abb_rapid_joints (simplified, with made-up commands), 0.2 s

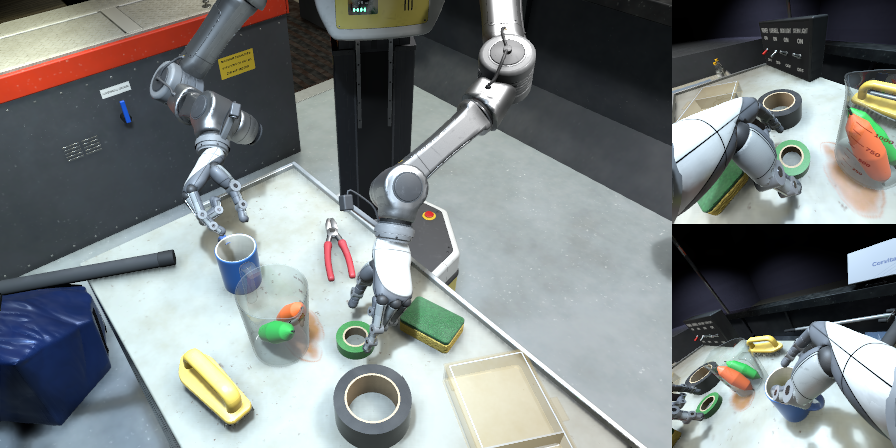R joints 6 46 -21 119 1 -54 116, 644 -336 134, 62 52 -59, 66 -75 3, 20, tips 14 26 134, 16 76 135, 7 47 80, -11 43 71. L joints 71 10 -83 52 35 -41 106, 826 -119 50, 12 -45 -89, -97 -22 -2, 55, tips 11 -2 134, 17 -99 135, 7 -47 80, -11 -43 71. Torso joints 713. Camera 1418 -155 796, -75 1 -66, 5 100 -5
T_ROB_R: MoveAbsJ [6.5,46.2,-21.3,119.3,1.2,-54.1,115.9], v10, fine, tool0;
T_ROB_R: g_MoveTo 19.5;
T_ROB_R: Set_thumb [14.5,25.6,133.7];
T_ROB_R: Set_index [16.3,75.5,135.1];
T_ROB_R: Set_middle [6.9,47.0,80.0];
T_ROB_R: Set_ring [-10.6,43.2,71.0];
T_ROB_L: MoveAbsJ [71.0,10.0,-83.3,52.1,35.1,-40.6,105.5], v10, fine, tool0;
T_ROB_L: g_MoveTo 55.2;
T_ROB_L: Set_thumb [10.6,-1.7,133.9];
T_ROB_L: Set_index [16.6,-99.3,135.5];
T_ROB_L: Set_middle [6.6,-46.8,80.2];
T_ROB_L: Set_ring [-11.2,-43.2,70.7];
Set_torso [712.6];

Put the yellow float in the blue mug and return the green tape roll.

T_ROB_R: MoveAbsJ [1.5,50.1,-18.1,128.5,2.9,-57.9,116.7], v300, fine, tool0;
T_ROB_R: g_MoveTo 19.0;
T_ROB_R: Set_thumb [14.6,25.3,133.5];
T_ROB_R: Set_index [16.1,75.2,135.0];
T_ROB_R: Set_middle [6.8,47.3,79.7];
T_ROB_R: Set_ring [-10.6,43.2,71.1];
T_ROB_L: MoveAbsJ [70.6,18.4,-81.8,68.4,32.3,-48.0,109.5], v400, fine, tool0;
T_ROB_L: g_MoveTo 55.4;
T_ROB_L: Set_thumb [10.4,-1.9,133.9];
T_ROB_L: Set_index [16.7,-99.5,135.5];
T_ROB_L: Set_middle [6.6,-46.8,80.4];
T_ROB_L: Set_ring [-11.1,-43.2,71.7];
Set_torso [711.8];
